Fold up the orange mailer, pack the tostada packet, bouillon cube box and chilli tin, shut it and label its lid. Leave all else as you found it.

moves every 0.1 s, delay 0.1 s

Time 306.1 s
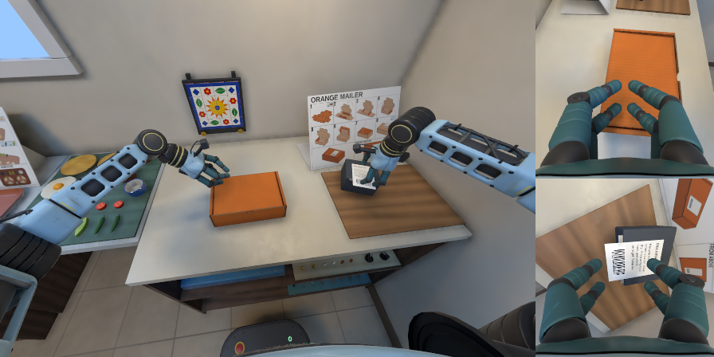C548 R584611357507596527525472593058t519463631i519537631m481536631r481463631e618556275 L462612354569571517525500403008t519512631i519488631m481488631r481511631e397575272 E492548

R500517499
R500524499
R500525499
R500524499
R500520499
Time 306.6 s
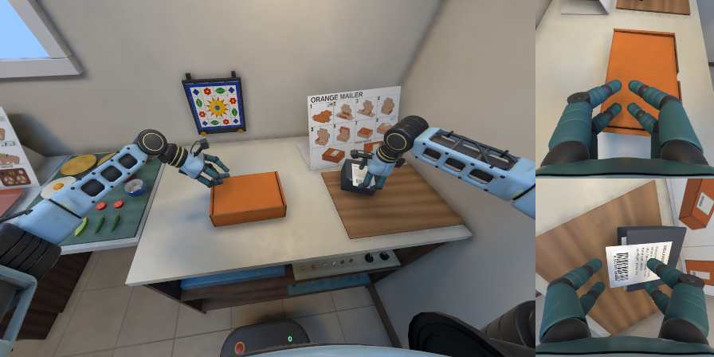C548 R585617357507596526525473593058t519463631i519537631m481536631r481463631e618557275 L462612354569571517525500403008t519512631i519488631m481488631r481511631e397575272 E492548

R500515500
R501509501
R501504504
R502500507
R502497510
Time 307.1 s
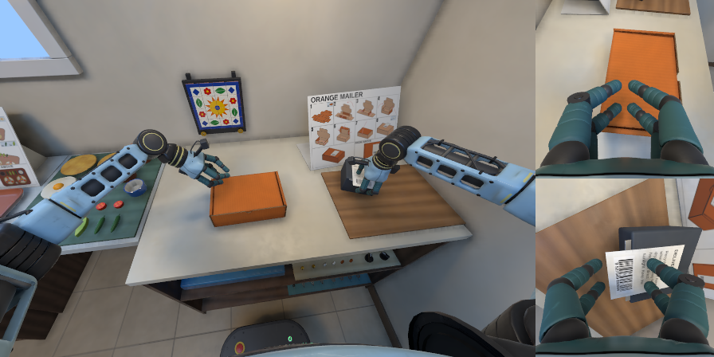C548 R585623357507596527525473593058t519463631i519537631m481536631r481463631e617559276 L462612354569571517525500403008t519512631i519488631m481488631r481511631e397575272 E492548

R502495511t500505500i500495500m500495500r500505500
R503493510
R502492508t500505500i500495500m500495500r500505500
R501492505t500505500i500495500m500495500r500505500
R500493502t500505500i500495500m500495500r500505500
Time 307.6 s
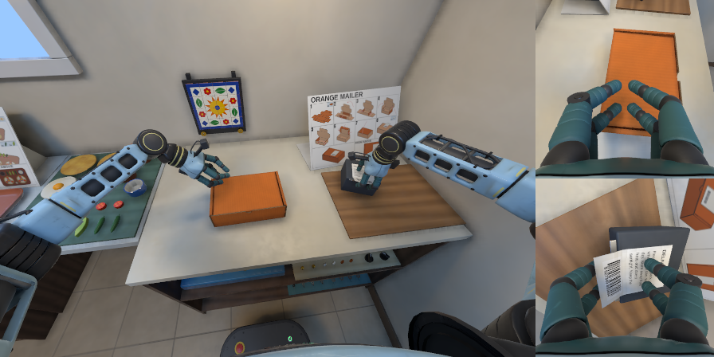C548 R586622362507596526525473593049t519468631i519533631m481532631r481467631e616559278 L462612354569571517525500403008t519512631i519488631m481488631r481511631e397575272 E492548

R500494500t500505500i500495500m500495500r500505500
R500495499t500505500i500495500m500495500r500505500
R500495499t500505500i500495500m500495500r500505500
R500495500t500505500i500495500m500495500r500505500
R500495500t500505500i500495500m500495500r500505500
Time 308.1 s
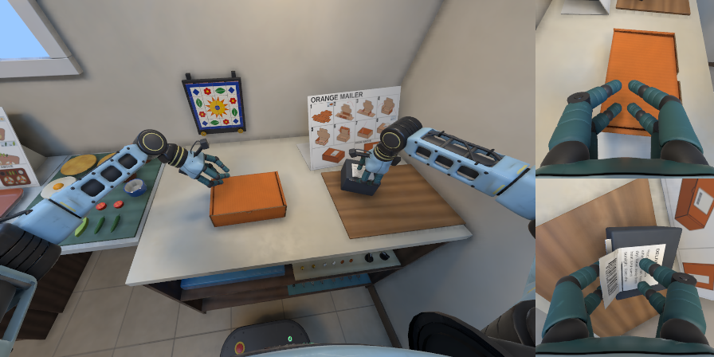C548 R586620362507596527525473593037t519474631i519527631m481527631r481473631e616559279 L462612354569571517525500403008t519512631i519488631m481488631r481511631e397575272 E492548

R499495500t500505500i500495500m500495500r500505500
R499495499t500505500i500495500m500495500r500505500
Rt500505500i500495500m500495500r500505500
R500497498t500505500i500495500m500495500r500505500
R500497498t500505500i500495500m500495500r500505500
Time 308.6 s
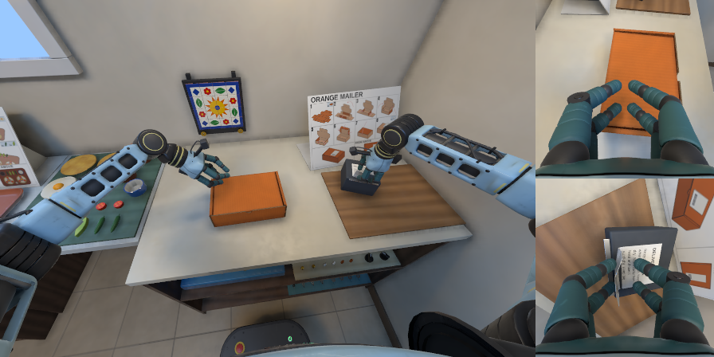C548 R586618363507596527525472593020t519482631i519519631m481519631r481481631e616559279 L462612354569571517525500403008t519512631i519488631m481488631r481511631e397575272 E492548

R499498497t500505500i500495500m500495500r500505500
R499499496t500505500i500495500m500495500r500505500
R498499494t500505500i500495500m500495500r500505500
R498499494t500505500i500495500m500495500r500505500
R498499495t500505500i500495500m500495500r500505500
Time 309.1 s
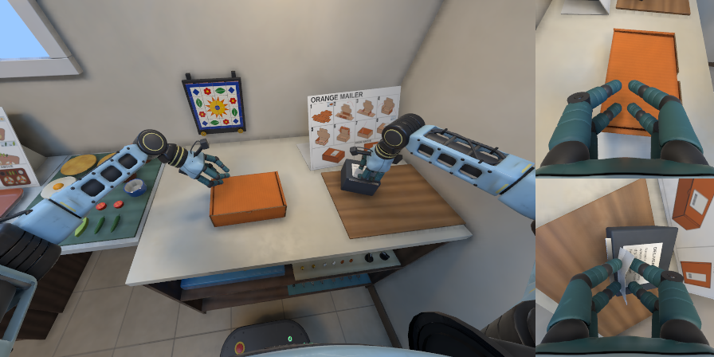C548 R586618362507596527525472593006t519490631i519512631m481512631r481487631e616558278 L462612354569571517525500403008t519512631i519488631m481488631r481511631e397575272 E492548

Rt500504500i500495500m500495500r500505500
R499498498t500503500i500498500m500495500r500505500
R500496499t500506497i500491496m500492496r500508496
R500493501t500517490i500475485m500476485r500524485
R501488503t500526482i500463472m500464472r500536472
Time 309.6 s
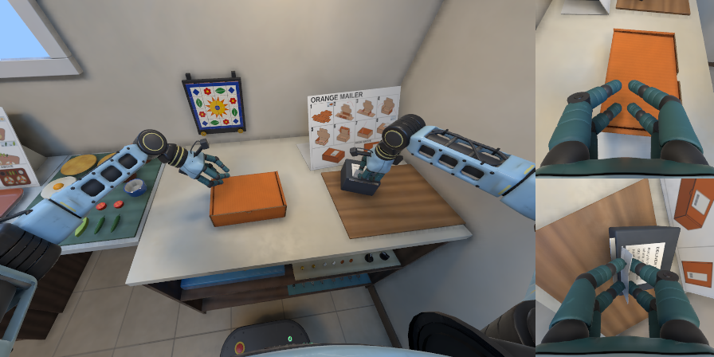C548 R586617361507596527525473593000t519494632i519509632m481507632r481492632e616558278 L462612354569571517525500403008t519512631i519488631m481488631r481511631e397575272 E492548

R502482506498500500500t500527480i500461468m500462468r500538468
R502477510496500501500t500525482i500463470r500536470e492492514
R503472513495500501500t500525483m500464470r500535471e489493517
R504468515495500501500e487491520
R504466517495500501500
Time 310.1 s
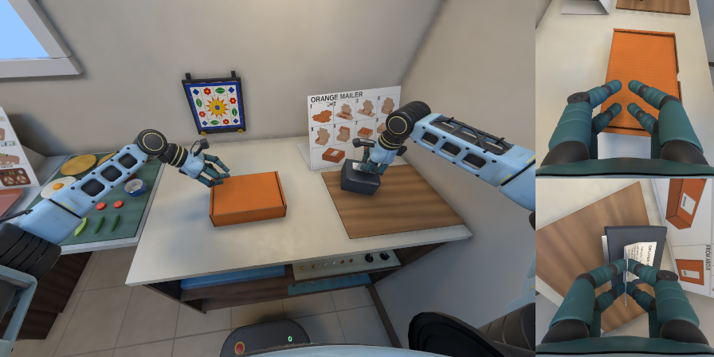C548 R587610364506597523525476594000t519497629i519506630m481505630r481495630e615556281 L462612354569571517525500403008t519512631i519488631m481488631r481511631e397575272 E492548

R504464518494500501500
R504464517494500501500
R503465514495500501500
R501475509497500501500
hold
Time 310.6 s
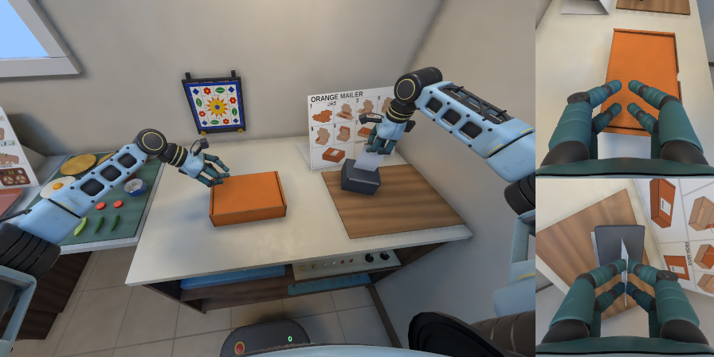C548 R589596371504599515525484596000t519497629i519506630m481505630r481495630e608552289 L462612354569571517525500403008t519512631i519488631m481488631r481511631e397575272 E492548

R500494500499500500500
hold
hold
R499499499
R498499499
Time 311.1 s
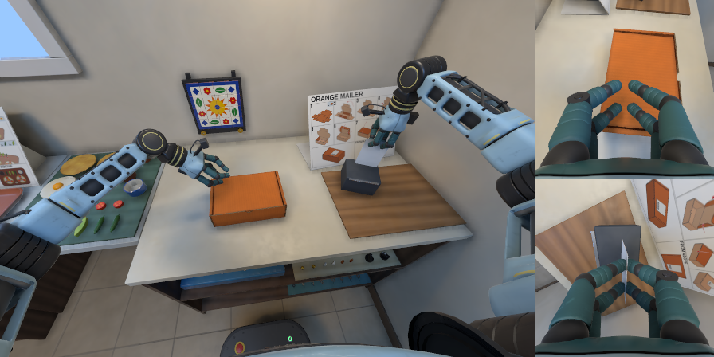C548 R589593372504599513525486596000t519497629i519506630m481505630r481495630e606551291 L462612354569571517525500403008t519512631i519488631m481488631r481511631e397575272 E492548

R490499497501499500500
R480499494501497500500
R467500490501495500500t500524484m500464469
R454500487502494500500
R439500484502492500500
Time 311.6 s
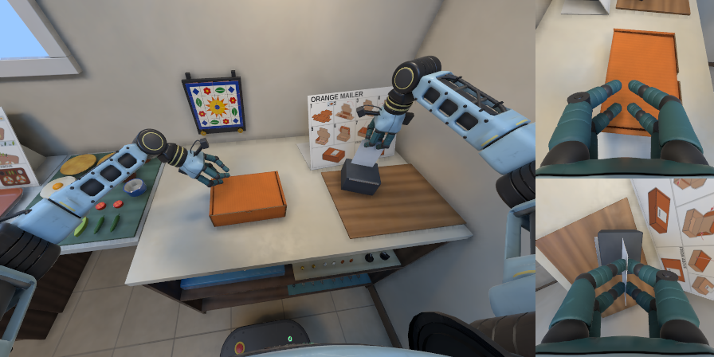C548 R584593371503599514523485596000t519497629i519506630m481505630r481495630e606551291 L462612354569571517525500403008t519512631i519488631m481488631r481511631e397575272 E492548

R427500482502490500500
R419500480502489500500e483499516
R416500479503489501500
R415501478503489501500
R415501477503489501500
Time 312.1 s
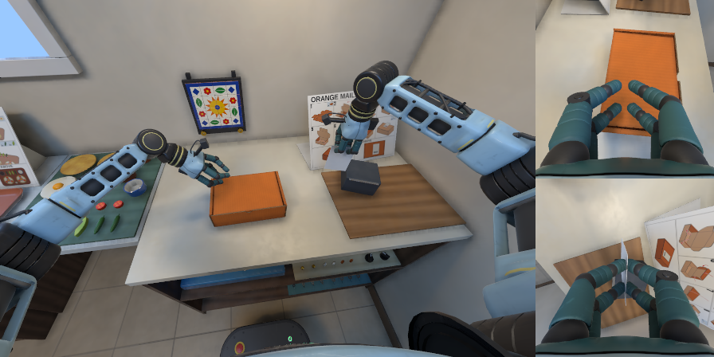C548 R556594365502598518510482598000t519497629i519506630m481505630r481495630e602552295 L462612354569571517525500403008t519512631i519488631m481488631r481511631e397575272 E492548

R415501478502488500500
R415500478502488500500
R415501478502488501500e452499524
R416501478504489501500e450498521
R420502479510490502500e453498516
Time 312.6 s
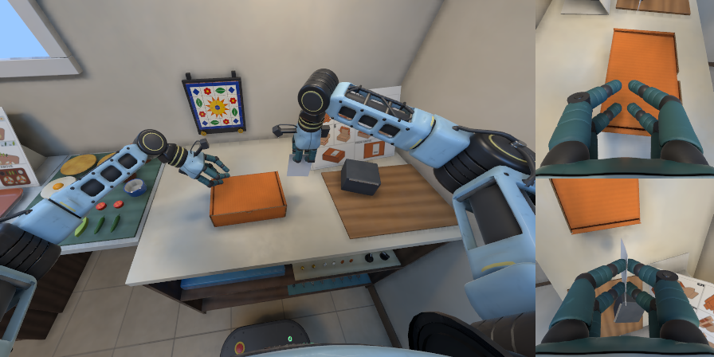C548 R522594356499598521494479598000t519497629i519506630m481505630r481495630e587553304 L462612354569571517525500403008t519512631i519488631m481488631r481511631e397575272 E492548

R426505480519492502500
R437509482531494504500
R449513484540497506500
R463519485540498508500
R475524486535498508500
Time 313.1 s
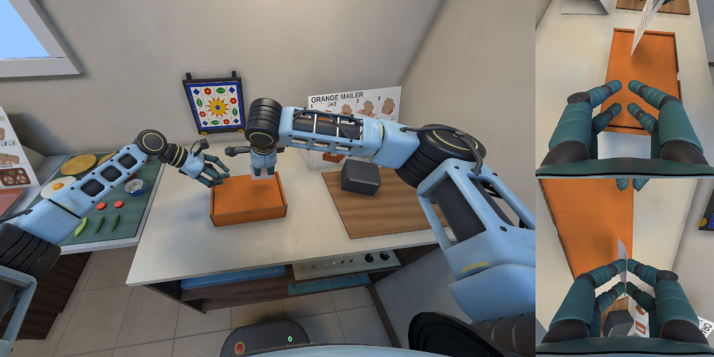C548 R496597350495590543486457589000t519497629i519506630m481505630r481495630e572554309 L462612354569570517525500403008t519512631i519488631m481488631r481511631e397575272 E492548

R486525487525498506500
R495525488517498504500e497515499 L502500500
R500526486513499503500e499516498 L510500503
R503528484512500502500e498517498 L520501506
R504531482512500502500e497518498 L531503507
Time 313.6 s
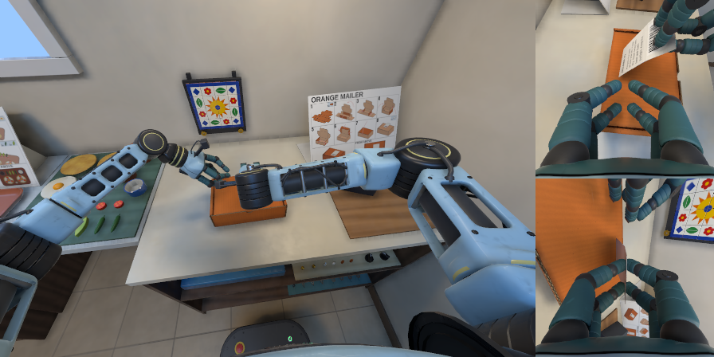C548 R487606346488565575489424564000t519497629i519506630m481505630r481495630e570560309 L463612354569570517525500403008t519512631i519488631m481488631r481511631e398575273 E492548

R504531483512500502500t500523485i500463469 L539506507500499501500
R503527485511500502500 L544508507e524501517
R502522488510500502500 L544509506
R502516491508499502500 L540511505
R501511494506499501500 L533512503
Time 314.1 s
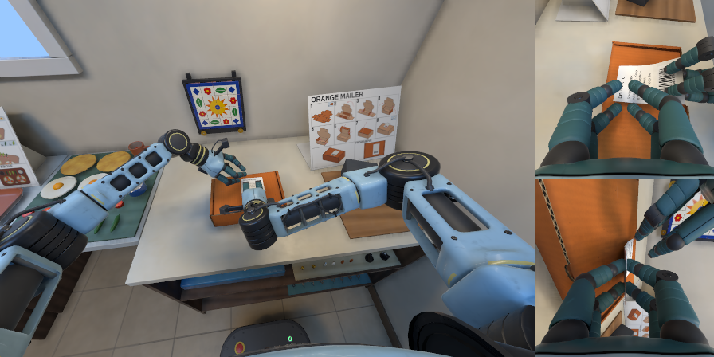C548 R488617340486552585491414551000t519496629i519506630m481505630r481495630e567568308 L477615358568571517525500403008t519512631i519488631m481488631r481511631e406576279 E492548

R501506496 L523513502
L513513501
L506512500
L503510499
L501509498
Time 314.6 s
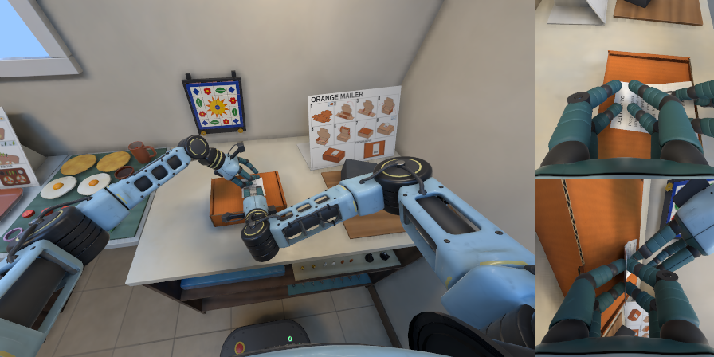C548 R488620339485547587492412546000t519496629i519506630m481505630r481495630e566570308 L486620359568571518525500403008t519512631i519488631m481488631r481511631e412577282 E492548

Lm500499501r500501500
L501508499
R500500499 Lm500499502
Lm500498502
hold
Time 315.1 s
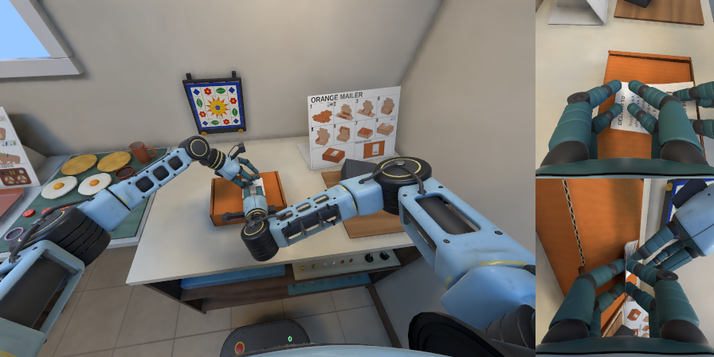C548 R488620340486547587492412546000t519496630i519506630m481505630r481495629e566570309 L486620360568571518525501403008t519512631i519488631m481489630r481512631e412578283 E492548

R500499499500500501500t500518489i500470479m500470478r500528480
R500497501t500507497i500489494m500489494r500510495 Lm500497503
R500494502t500499500i500501500m500501500r500499500
R500492503t500497500i500503500m500503500r500497500 Lm500496503
R500492504t500495500i500505500m500505500r500495500 Lr500500501
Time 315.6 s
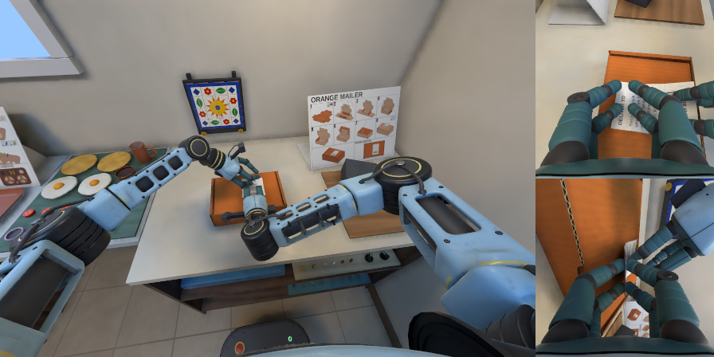C548 R488620340485547587492412546000t519495630i519507630m481506630r481494630e567570309 L486620360568571519526501403008t519512631i519488631m481490630r481512631e412578283 E492548

R500493504t500483500i500517500m500517500r500483500 Lm500495503
R500495503t500480500i500514501m500515501r500480501
Rt500481500r500480501 Lm500494503
Rt500488500r500486500
R500500500r500491500
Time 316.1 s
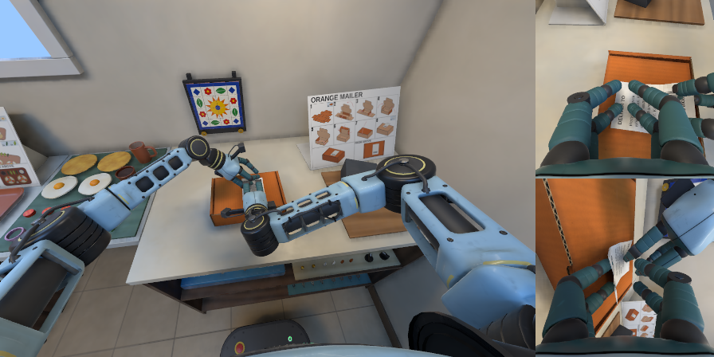C548 R488617341485547587492412546031t519474630i519521631m481521631r481476630e567569309 L486620360568571519525501403008t519512631i519488631m481489631r481512631e412578283 E492548

R501500498t500499500i500499500m500498500r500501500
R501501497t500503501i500498500r500505501 Lm500493503
R501501496r500506501 Lr500501500
R501501496t500503500r500504500
R501500495 Lm500492503
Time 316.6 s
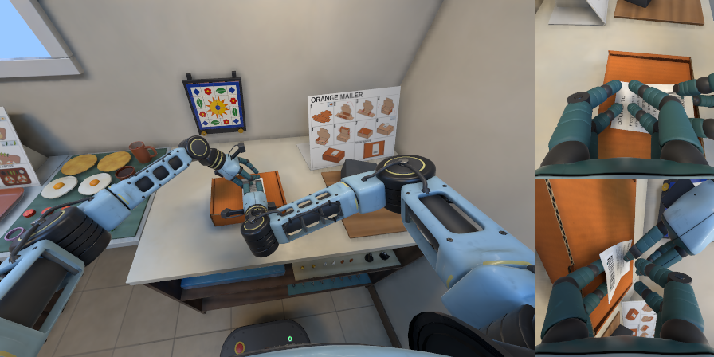C548 R488617341485547587492412546033t518471631i519521631m481520631r481473631e567569309 L486620360568571519525501403008t519512631i519488631m481490631r481512631e412578283 E492548

R501500494
R502500492t500502500i500499500m500499500r500502500
R502500490499500500500 Lm500491504
R502499488497500499500 Lm500490504
R503499486496500499500t500502500i500498500m500498500r500503499e500496501 Lm500489504
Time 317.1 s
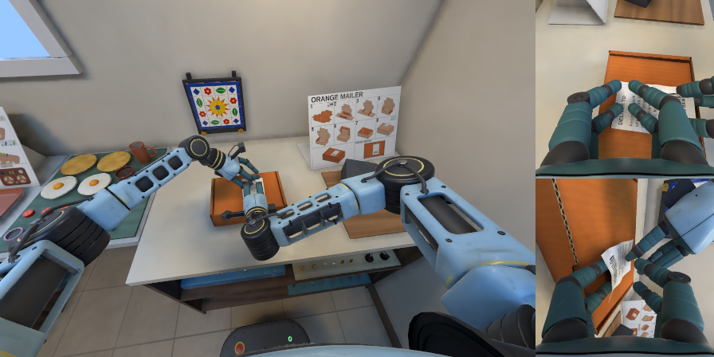C548 R488618339485547587492411546030t518474631i519520631m481520631r481475632e567570308 L486620360568571518525501403008t519512631i519488631m481490630r481513631e412578282 E492548

R502499485494500499500e501496501 Lm500488504
R502499484492500499500 Lm500487504r500498500
R503498482489500498500t500502499i500498500m500498500r500503499 Lm500486504
R504495482486500498500i500505500m500505500r500500499 Lm500486504
R503495487484500497500r500499500 Lr500498500
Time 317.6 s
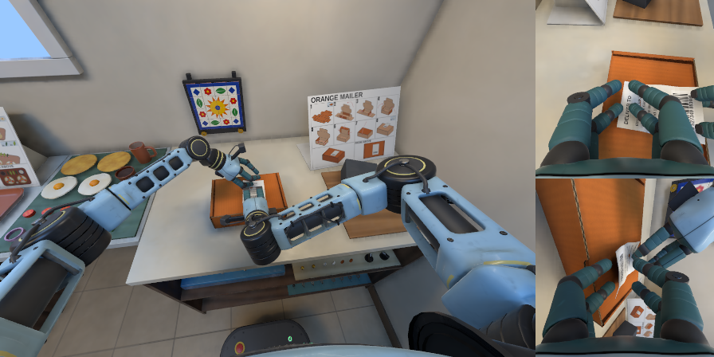C548 R489618334486552584491415552026t518476631i519518631m481518631r481478631e568569309 L487620360568571518525500403008t519512631i519488631m481490631r481514631e413578282 E492548

R501496492488500498500 Lm500487504
hold
Lr500498501
hold
hold
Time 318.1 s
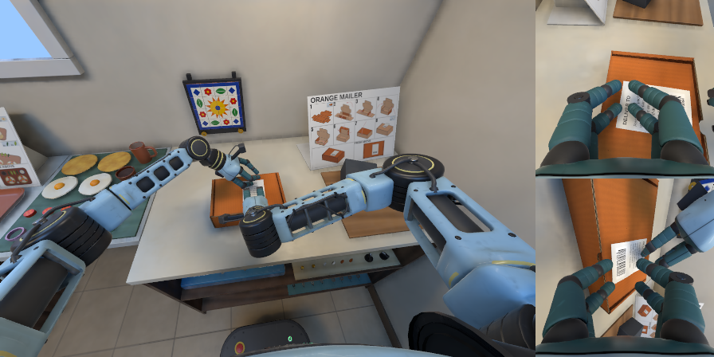C548 R490617330487565575489424564030t518477631i519523631m481523631r481478631e569568309 L486620360568571518525500403008t519512631i519488631m481489631r481512631e413578283 E492548

Lr500499500
hold
hold
R501501502
R501502503 Lm500487503
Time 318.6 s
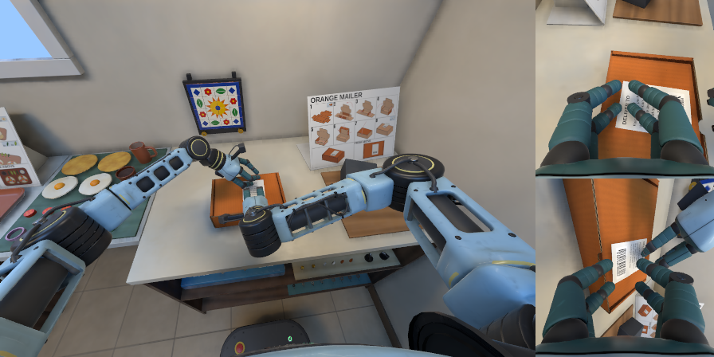C548 R490617330487565575489424564030t518477631i519523631m481523631r481478631e569568309 L486620360568571518525500403008t519512631i519488631m481488631r481512631e413578283 E492548

R501502504
R501502503
hold
hold
Lm500487504
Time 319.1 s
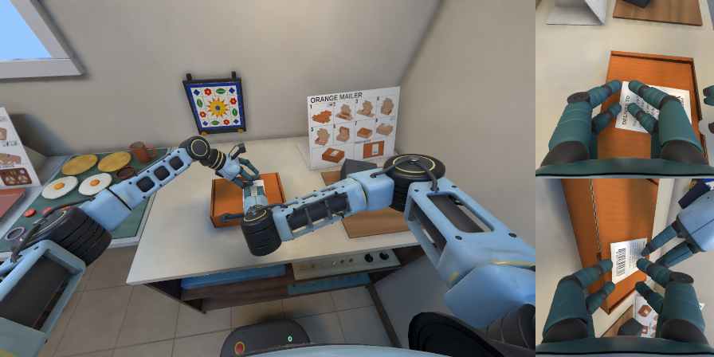C548 R490617331487565575489424564030t518477631i519523631m481523631r481478631e569568309 L486620360568571518525500403008t519512631i519488631m481488631r481511631e413578283 E492548

hold
R500499500499500500500 L499508501r500500499
R500493499495501499500 L498502501
R501485499491502498500 L496496500
R500479506490502499500 L485490495500501500500r500501500
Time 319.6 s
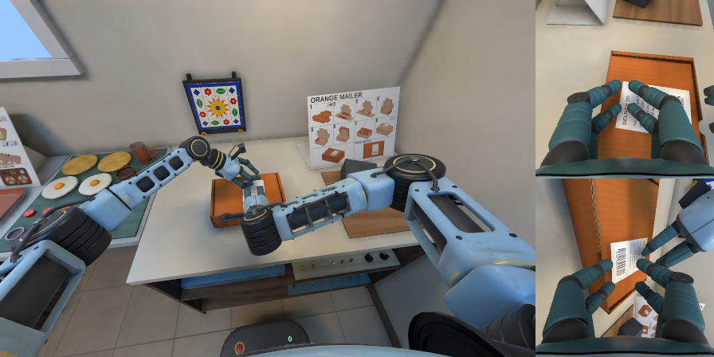C548 R490617331488566574489425565030t518477631i519523631m481523631r481478631e569568309 L486620360568571518525500403008t519512631i519488631m481488631r481512631e412578283 E492548

R498478515493501499500e502484503 L471486487500502500500r500501501
R495484529495501499500 L454488477m500499500
R494492541497500499500 L441494469m500508498e455497468
R492503551497500500500 L446502470m500511497e461499468
R492512558497500500500 L460509476e473501474
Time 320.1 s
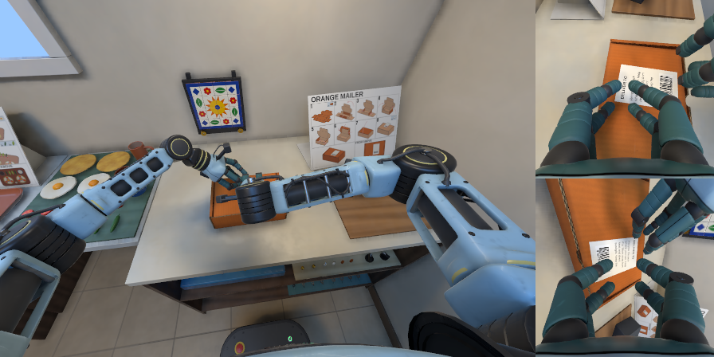C548 R489610337491574567489432573030t518477631i519523631m481523631r481478631e570563309 L474616353568571517524500403008t519512631i519488631m481479634r481512631e402577275 E492548

R493518556497500500500 L478513485m500505498e486503485
R495521549 L489514492
R497520535 L496510496
R499518522500499501500
R500515510 L499505497
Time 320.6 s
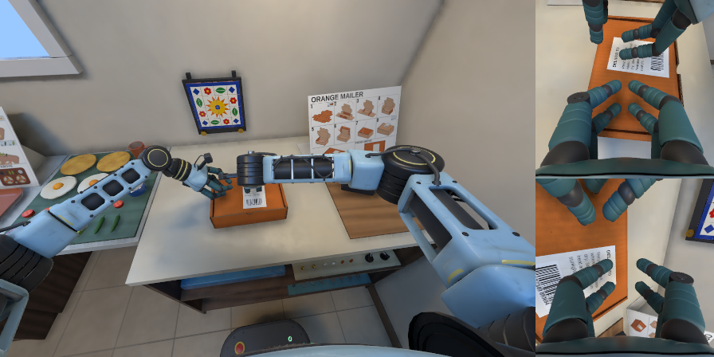C548 R486617358491577564489436576030t518477631i519523631m481523631r481478631e565564309 L464620348569571517524501403008t519512631i519488631m481488631r481513631e394577268 E492548

R500513503
R500508497500500500500
R501505492 Lm500502500
R502504486t501497501r500497501 L499505498499500500500
R502504481r500495501
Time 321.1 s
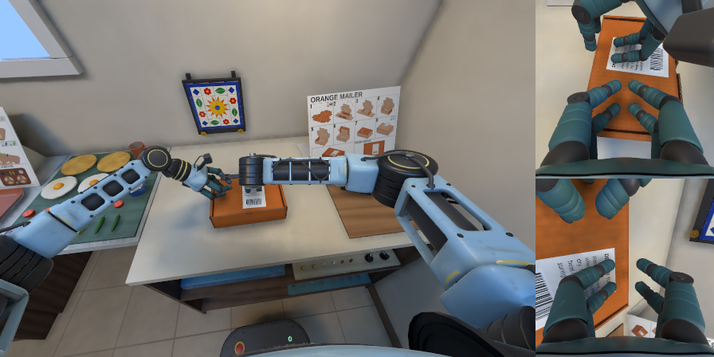C548 R486620361490576564489436576027t518480630i519523631m481523631r481480630e564566310 L463620348569571517523501403008t519512631i519488631m481487631r481513631e394578269 E492548

R503503477
R503503476t500494502r500493502e505501499 Lr500499500
R503503476e505500499 Lm500502500
R503503476t500493502r500492502e505501499
R503504475t500493502r500492502e504502499
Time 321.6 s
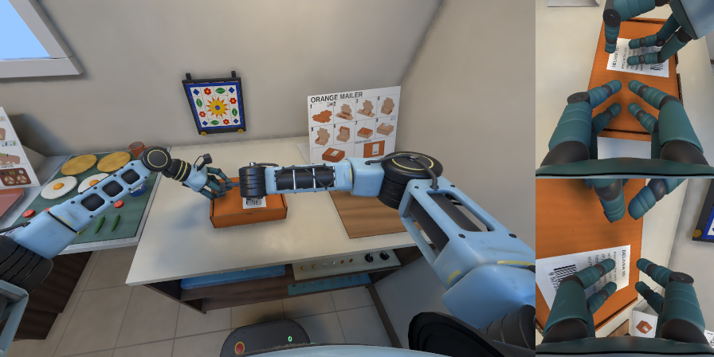C548 R487621352490576564489435575027t519480630i519523631m481523631r481480630e567567309 L464620348569570517523501403008t519512631i519488631m481487631r481512631e394578269 E492548

R504504475t500492502r500491502e504502499
R504504476 Lr500500499
R504504477t500491502r500490502 Lm500503500
R503504479
R503503481t500491502r500490502
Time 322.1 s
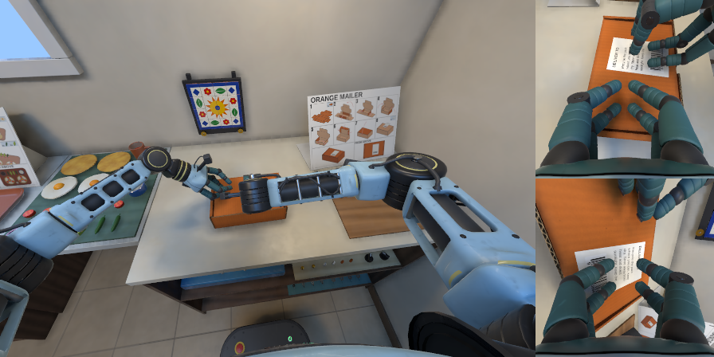C548 R488621343490576564489435575028t519479631i519523631m481523631r481479631e569567309 L464620348569570517523501403008t519512631i519488631m481488631r481512631e394578269 E492548

R502501485r500489501
R501499489t500490501 Lr500500501
Rr500490501
hold
L499505498
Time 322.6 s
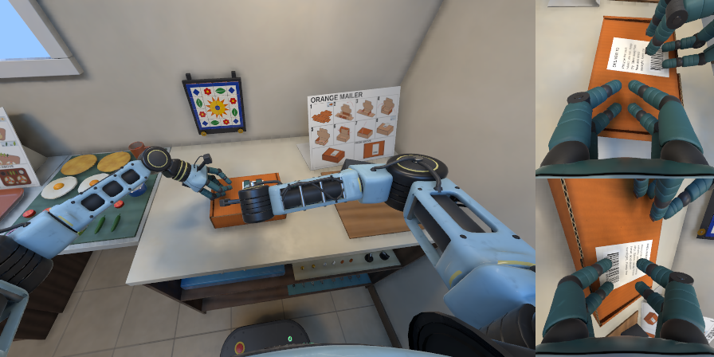C548 R489620338490576564489436576031t519476631i519523631m481523631r481475631e569568309 L463620348569570518523501403008t519512631i519488631m481488631r481512631e394578269 E492548

Rr500494501
R500502498t499495501r500495501
Rt499496501
R500501498t499490501i500506500m500507500r500489501 L499504498t500505500i500495500m500497500r500505500
R500497497t500485500i500510500m500510500r500484500 L498499498t500516500i500484500m500484500r500516500
R501490496499500500500t500484500r500483500 L497492498m500481500
R505481495497500499500t500485499r500485499 L493481496m500479500r500514500
R511472495495500499500 L488469493m500488500r500506500
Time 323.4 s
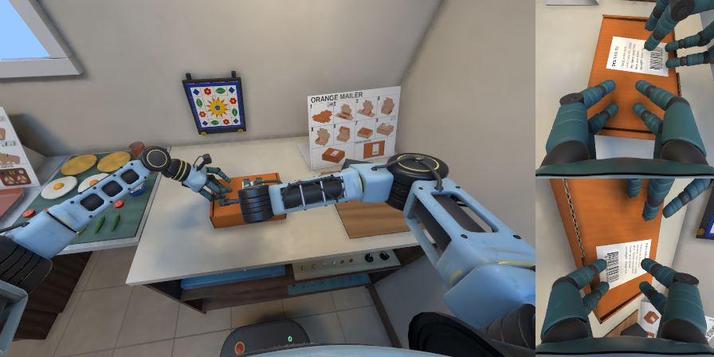C548 R489619338491577564489436576044t518469631i519529631m481529631r481469631e570567309 L463620348569571517523501403025t519521631i519480631m481483631r481520632e394577268 E492548

R527467497493501499500t500502500r500502500e524479498 L476462486500501500500m500498500
R543466499490500499500t500508500r500508500 L464459478m500503500
R557467502489500498500t500509500r500509500 L456459474m500504500
R565467504487500498500r500506500 L453461473
R566469505488500498500 L456465475
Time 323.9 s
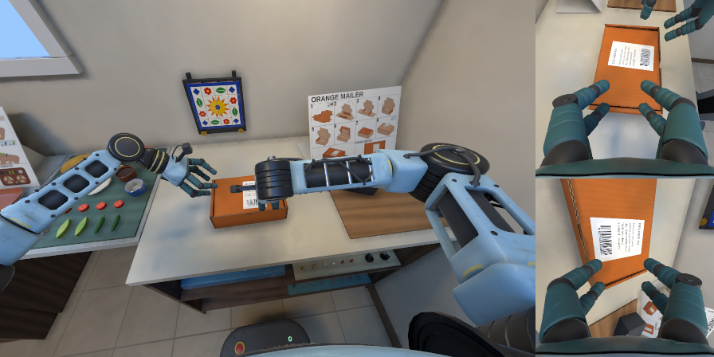C548 R501607336492583555488444582052t518464631i519533631m481533631r481464631e582560306 L453606342569571517523501403040t519528631i519472631m481470631r481529632e387572261 E492548

R563471505488501498500 L462471477
R556474504489501498500 L470477482
R548478504491501498500 L478483486
R537483503493500499500 L486490492
R527487502495500499500
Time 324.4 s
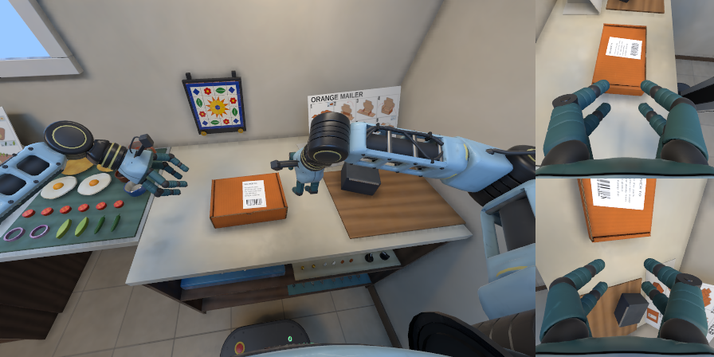C548 R524596339494591542487458590050t518467631i519533631m481533631r481467631e601554296 L438595334569571517523501403040t519528631i519472631m481472631r481529632e379566251 E492548

R517492501
hold
hold
hold
hold
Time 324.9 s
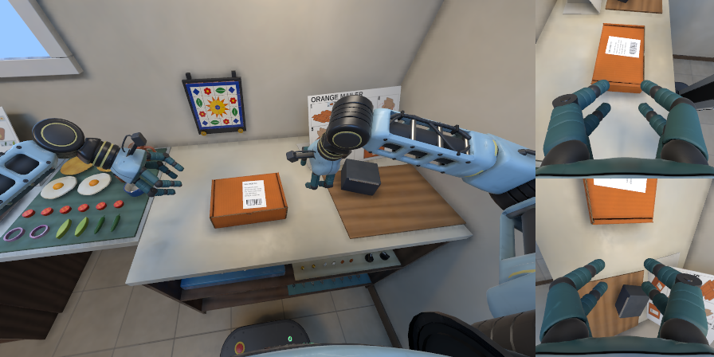C548 R531593339494593537487462592050t518467631i519533631m481533631r481467631e605553292 L436593333569571516523500403040t519528631i519472631m481472631r481529632e379565250 E492548

hold
hold
R501499497
L502499499
R501499497
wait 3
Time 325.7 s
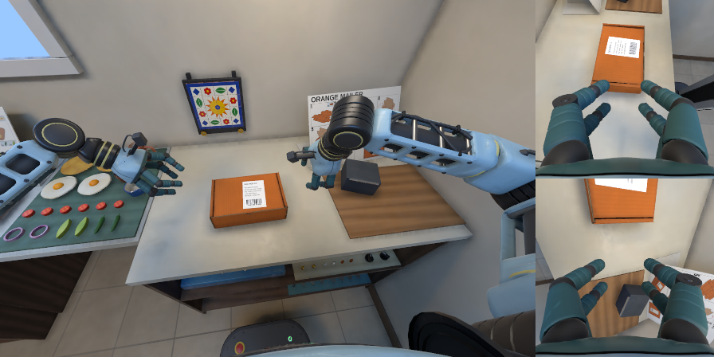C548 R531593339495593538487462592050t518467631i519533631m481533631r481467631e605553292 L436593333569571516523500403040t519528631i519472631m481472631r481529632e379566251 E492548

hold
hold
L500500498
hold
hold
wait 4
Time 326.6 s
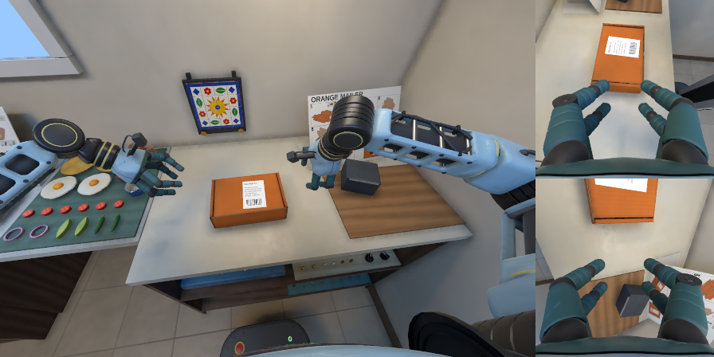C548 R531593339495593537487462592050t518467631i519533631m481533631r481467631e605553292 L436593333569571516523500403040t519528631i519472631m481472631r481529632e379565250 E492548

hold
hold
hold
hold
hold
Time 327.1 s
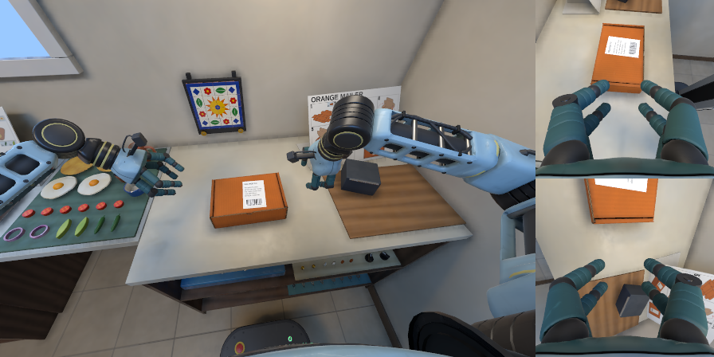C548 R531593339495593537487462592050t518467631i519533631m481533631r481467631e605553292 L436593333569571516523500403040t519528631i519472631m481472631r481529632e379565250 E492548

done
